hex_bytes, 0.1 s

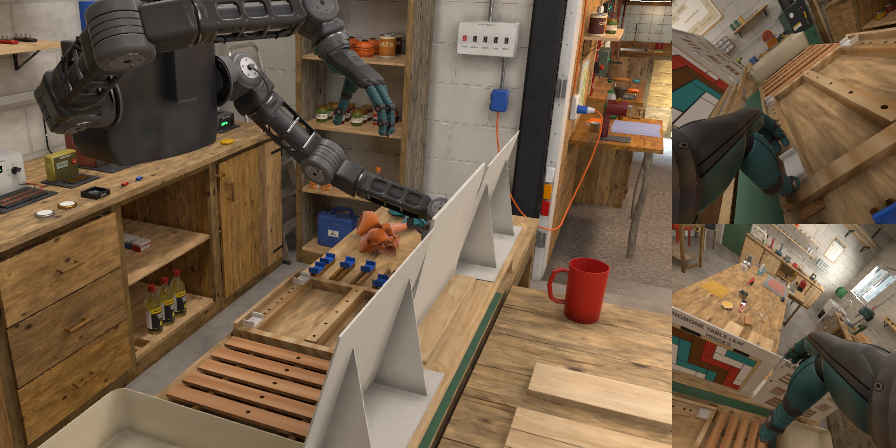R 56 276 1266, 0 100 0, 81 0 -58, 96, tips 15 -12 123, 21 106 124, 4 106 125, -13 107 122. L 219 789 1576, -4 100 -9, 43 10 90, 48, tips 16 -14 124, 24 -78 125, 6 -78 125, -10 -43 56. Base. Camera 866, 1 35 93, 100 -2 0

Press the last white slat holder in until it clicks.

8008008008008008000008008008008008008008008008008008008008007A37E78008008007BE80080080080080080080080080080080881C800800800
